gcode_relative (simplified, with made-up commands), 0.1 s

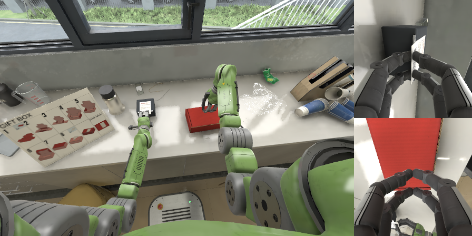R 576 -247 161, -1 17 -99, -100 -6 0, 0, tips 18 -6 147, 18 6 147, -18 6 146, -18 -7 146. L 647 131 80, 94 2 -34, 34 1 94, 0, tips 19 4 145, 18 -6 146, -18 -5 146, -18 4 145. Base. Head -7 56. Camera 104 -9 812, 55 -7 -83, -13 -99 0

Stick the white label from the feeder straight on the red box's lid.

T1 G91 G1 X0.0 Y0.0 Z0.0 A0.0 B0.0 C0.0 S0.3
T1 M100 (thumb) 0.0 1.8 -1.3
T1 M100 (index) 0.0 -1.8 -1.5
T1 M100 (middle) 0.0 -0.8 -1.5
T1 M100 (ring) 0.0 1.4 -1.4
T2 G91 G1 X-3.4 Y0.5 Z7.1
T2 M100 (ring) 0.0 -0.2 0.9
